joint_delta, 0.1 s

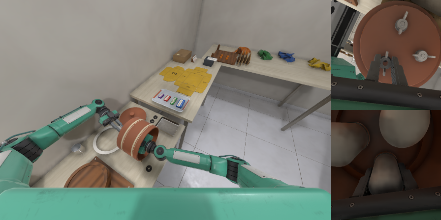R joints 29 15 -80 97 114 18 74, 464 205 168, 51 86 0, -79 46 -41, 49. L joints 48 49 -64 73 129 -98 87, 511 283 171, -54 -73 -41, 84 -47 -27, 21. Torso joints 699. Base. Head 0 48. Camera 134 2 768, 67 0 -75, 0 -100 0

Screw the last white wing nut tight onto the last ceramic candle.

R500497500498500501500490 L488507509510501512475479 B500500500
